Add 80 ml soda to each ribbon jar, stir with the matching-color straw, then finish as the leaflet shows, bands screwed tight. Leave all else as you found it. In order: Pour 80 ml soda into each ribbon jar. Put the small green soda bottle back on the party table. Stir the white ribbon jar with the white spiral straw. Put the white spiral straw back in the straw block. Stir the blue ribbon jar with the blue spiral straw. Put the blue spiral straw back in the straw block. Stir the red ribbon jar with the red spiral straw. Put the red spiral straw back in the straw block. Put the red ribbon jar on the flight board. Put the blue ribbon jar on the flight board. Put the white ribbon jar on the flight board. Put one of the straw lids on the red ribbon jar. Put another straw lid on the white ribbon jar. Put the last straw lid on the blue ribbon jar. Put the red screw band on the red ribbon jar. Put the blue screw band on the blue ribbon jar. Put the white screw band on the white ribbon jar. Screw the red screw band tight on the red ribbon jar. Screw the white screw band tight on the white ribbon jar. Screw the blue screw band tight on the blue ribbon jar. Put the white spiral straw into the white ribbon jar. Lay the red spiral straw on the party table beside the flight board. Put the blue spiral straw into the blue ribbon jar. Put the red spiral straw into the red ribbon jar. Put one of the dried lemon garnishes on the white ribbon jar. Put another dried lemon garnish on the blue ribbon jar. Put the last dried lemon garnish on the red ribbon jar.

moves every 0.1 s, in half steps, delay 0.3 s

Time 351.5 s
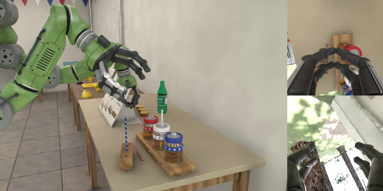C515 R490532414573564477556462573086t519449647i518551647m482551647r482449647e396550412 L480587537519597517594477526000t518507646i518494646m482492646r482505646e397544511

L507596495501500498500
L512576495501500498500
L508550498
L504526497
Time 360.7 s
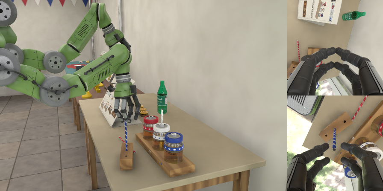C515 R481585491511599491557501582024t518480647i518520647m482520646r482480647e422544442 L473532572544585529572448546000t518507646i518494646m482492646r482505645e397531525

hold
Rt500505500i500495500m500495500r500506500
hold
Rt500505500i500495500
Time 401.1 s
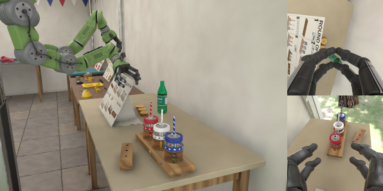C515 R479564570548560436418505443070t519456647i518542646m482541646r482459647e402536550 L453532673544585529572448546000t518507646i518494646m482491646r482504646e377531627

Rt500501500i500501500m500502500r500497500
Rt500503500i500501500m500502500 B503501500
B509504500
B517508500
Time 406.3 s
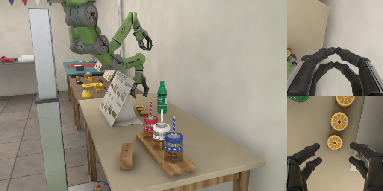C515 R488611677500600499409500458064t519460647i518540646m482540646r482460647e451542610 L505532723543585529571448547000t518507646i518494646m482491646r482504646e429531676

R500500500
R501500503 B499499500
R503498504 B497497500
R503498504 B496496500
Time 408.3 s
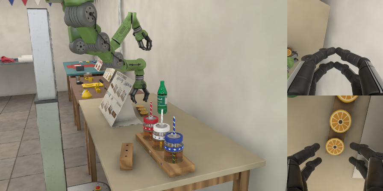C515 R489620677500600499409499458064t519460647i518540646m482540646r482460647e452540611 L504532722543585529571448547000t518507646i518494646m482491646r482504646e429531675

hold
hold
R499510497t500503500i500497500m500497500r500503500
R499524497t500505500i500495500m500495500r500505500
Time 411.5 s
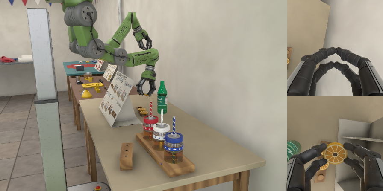C515 R499597634480594472413470461034t519476646i518525646m482526646r482474646e459533598 L504532722543585529571448547000t518507646i518494646m482491646r482504646e429531675

R542508391502512496500
R541508393502512496500
R540508392502510496500
R540506392502510496500
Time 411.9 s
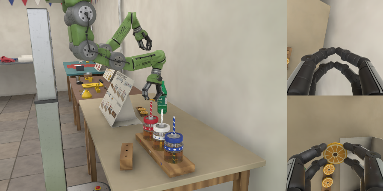C515 R508599611480595476409473468034t519476646i518525646m482526646r482474646e457538584 L504532722543585529571448547000t518507646i518494646m482491646r482504646e429531675

R540506392502510496500
R540506395502512496500
R539506394502512496500
R536502395503512495500
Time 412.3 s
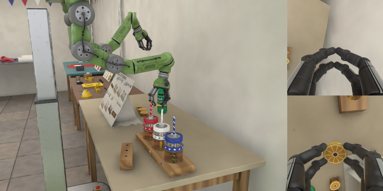C515 R517601588480596481406476476034t519476646i518525646m482526646r482474646e457540573 L504532722543585529571448547000t518507646i518494646m482491646r482504646e429531675

R531498396503514495500
R522486400504516493500e510490464
R512476402503518490500
R501466405503520490500
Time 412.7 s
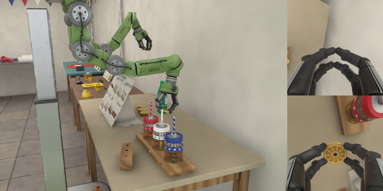C515 R526602565481597486404478484034t519476646i518525646m482526646r482474646e461541565 L505532721543585529571448547000t518507646i518494646m482491646r482504646e429531675

R493458408503524490500
R484448412504528488500
R475440414504528488500
R470434416504530488500
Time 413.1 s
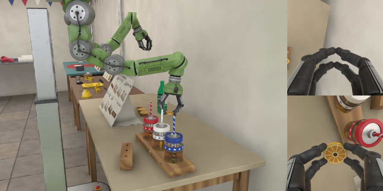C515 R528597544485599492401485498034t519476646i518525646m482526646r482474646e461539557 L504532721543585529571448547000t518507646i518494646m482491646r482504646e428531675

R468432420504530488500
R471440430504526488500
R477452442503522490500
R484468462502516496500
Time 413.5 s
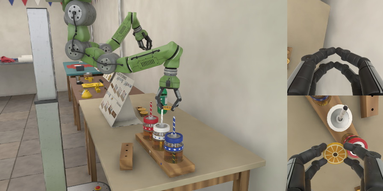C515 R523583525494600498402494520034t519476646i518525646m482526646r482474646e455537550 L504532721543585529571448547000t518507646i518494646m482491646r482504646e428531675

R490478476501510498500
hold
R496496498
hold
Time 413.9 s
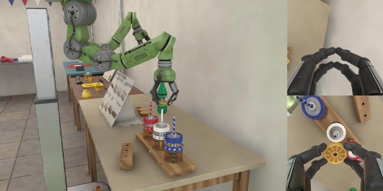C515 R519574515500600500406500534034t519476646i518525646m482526646r482474646e452533546 L504531721543585529571448547000t518507646i518494646m482491646r482504646e428531675

hold
hold
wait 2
R498498504
hold
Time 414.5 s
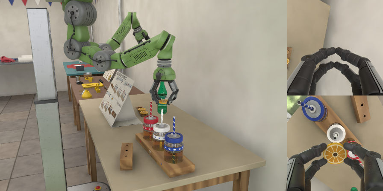C515 R519574514500600500406500534034t519476646i518525646m482526646r482474646e452533545 L504532721543585529571448547000t518507646i518494646m482491646r482504646e428531675

hold
hold
R494504490
R490508481
R487512473
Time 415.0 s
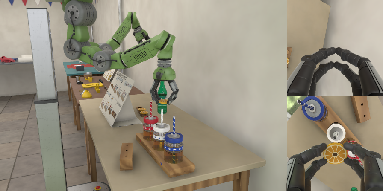C515 R519574514500600500406500534034t519476646i518525646m482526646r482474646e452533545 L505532721543585529571448547000t518507646i518494646m482491646r482504646e429531675

R486516467
R489516474
R492514485
R495510493
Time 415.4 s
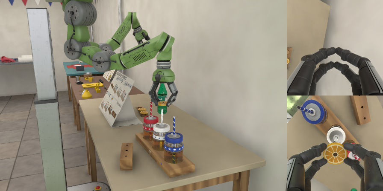C515 R518575511500600501406500534034t519476646i518525646m482526646r482474646e452534544 L504532721543585529571448547000t518507646i518494646m482491646r482504646e428531675

R496506498
hold
hold
hold
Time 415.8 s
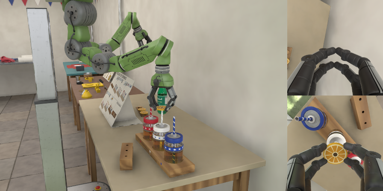C515 R516579506500600501406500534034t519476646i518525646m482526646r482474646e451535543 L505532721543585529571448547000t518507646i518494646m482491646r482504646e428531675

R499498502
hold
hold
hold
R497500501
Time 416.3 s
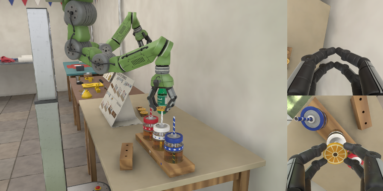C515 R516579506500600500406500534034t519476646i518525646m482526646r482474646e451536543 L504532721543585529571448547000t518507646i518494646m482491646r482504646e428531675

R496502503
R496504503
R497506501
R497506501
hold
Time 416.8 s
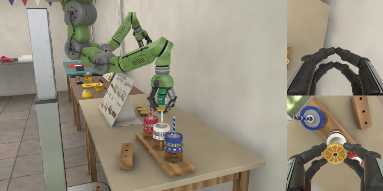C515 R516580507500600500406500534034t519476646i518525646m482526646r482474646e451536543 L505532721543585529571448547000t518507646i518494646m482491646r482504646e428531675

hold
R497500501
hold
hold
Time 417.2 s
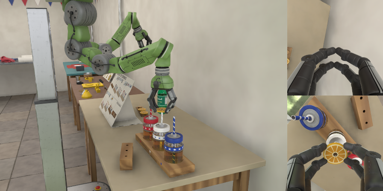C515 R516581507500600500406500534034t519476646i518525646m482526646r482474646e451537543 L505532721543585529571448547000t518507646i518494646m482491646r482504646e428531675

hold
R498512504
R497526505
R497538505
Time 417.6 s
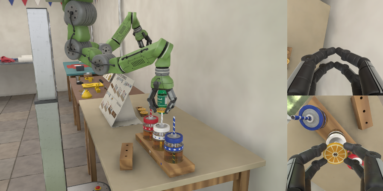C515 R516581507500600500406500534034t519476646i518525646m482526646r482474646e451537543 L505532721543585529571448547000t518507646i518494646m482491646r482504646e428531675

R496546507
R495550509
R496546507
R497534505
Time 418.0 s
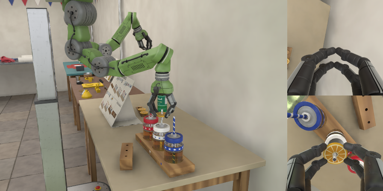C515 R516588508500600501406499534034t519476646i518525646m482526646r482474646e450539544 L505532721543585529571448547000t518507646i518494646m482491646r482504646e428531675

R498520504
R497508501
hold
hold
